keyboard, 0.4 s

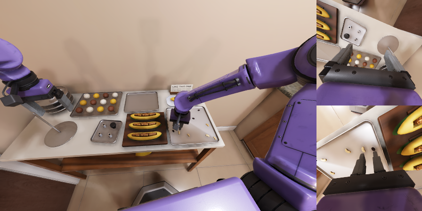R 107 529 315, -1 100 0, -98 -1 19, 24. L -407 326 270, 0 100 0, -98 0 -22, 94. Base. Camera 591, 0 74 67, 100 0 0

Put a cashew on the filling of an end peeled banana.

R> d5 f12 s4 q2
